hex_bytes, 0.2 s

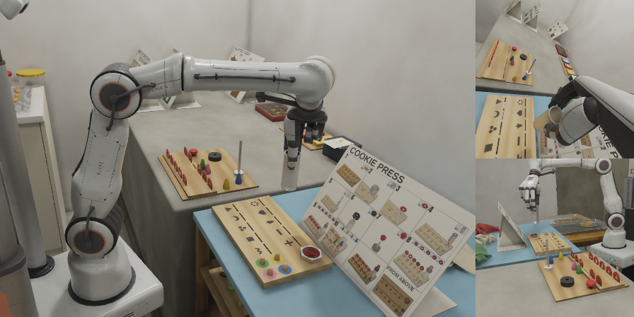R 176 449 951, 1 100 1, 15 -1 99, 37, tips 21 36 177, 34 94 179, 8 95 177, -15 60 80, -31 59 72. Base. Camera 1520, 2 44 90, 100 -6 0

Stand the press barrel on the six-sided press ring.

6E36108F18118065D1D67800800800800800800800800800800800800800800800800800800
